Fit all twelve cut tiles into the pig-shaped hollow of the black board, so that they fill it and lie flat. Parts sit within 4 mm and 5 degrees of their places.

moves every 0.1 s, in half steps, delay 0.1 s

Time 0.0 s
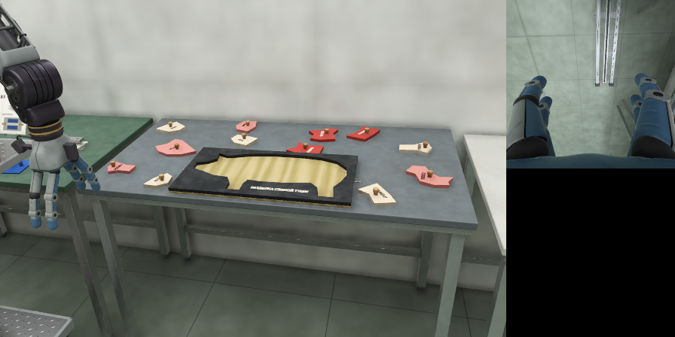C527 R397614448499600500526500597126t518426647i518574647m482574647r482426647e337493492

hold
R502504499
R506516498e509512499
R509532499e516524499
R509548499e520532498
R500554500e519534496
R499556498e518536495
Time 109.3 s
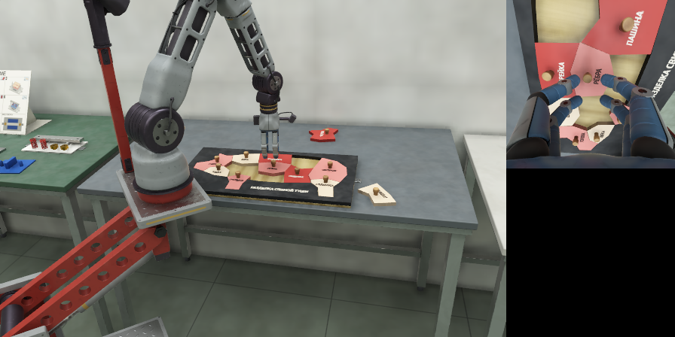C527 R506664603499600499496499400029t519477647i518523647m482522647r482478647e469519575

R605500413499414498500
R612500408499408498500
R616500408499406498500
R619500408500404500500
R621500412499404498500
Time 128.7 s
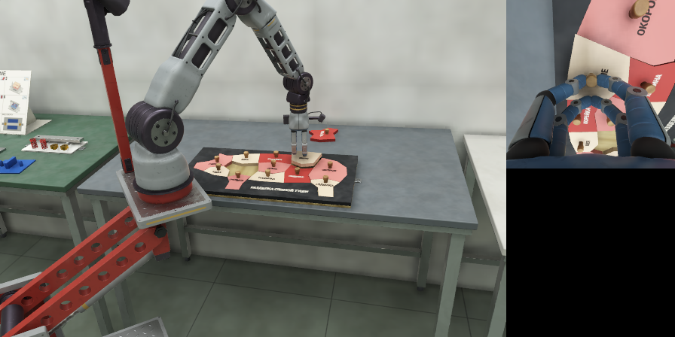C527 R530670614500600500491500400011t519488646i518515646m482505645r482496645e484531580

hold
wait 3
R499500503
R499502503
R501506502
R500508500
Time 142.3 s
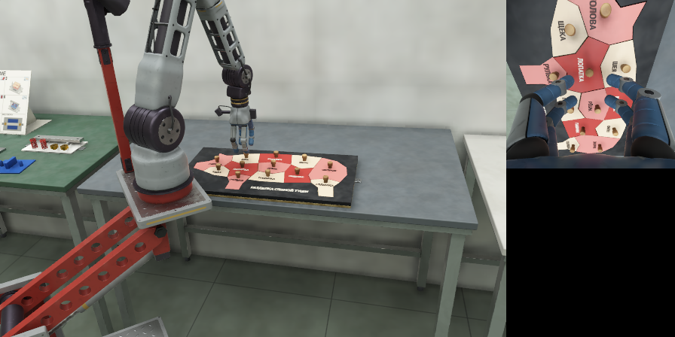C527 R480656608500600501525499597047t518469647i518531646m482531646r482469647e451511570

R431464533
R445484526
R469498514499500503500
R486500507
hold
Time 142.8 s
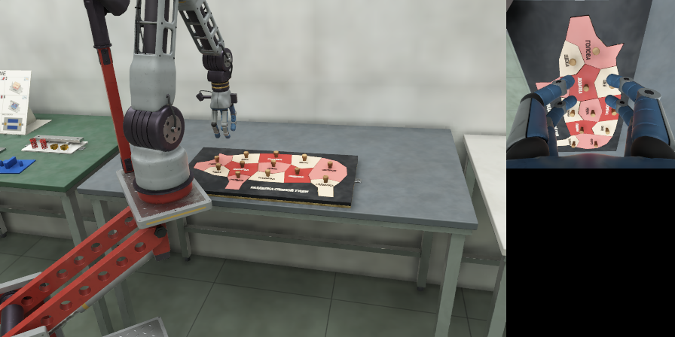C527 R465646615500600500524500597046t518469647i518531646m482531646r482469647e440507565

hold
hold
hold
hold
hold
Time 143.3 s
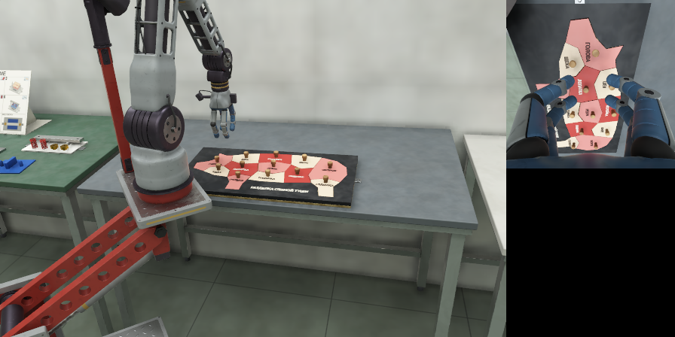C527 R465646615500600500525500597046t518469647i518531646m482531646r482469647e440507565

hold
hold
hold
hold
hold
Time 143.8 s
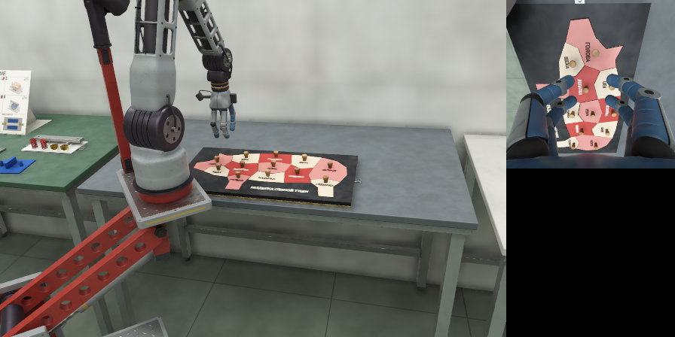C527 R465646615499600500525500597046t518469647i518531646m482531646r482469647e440507565

done
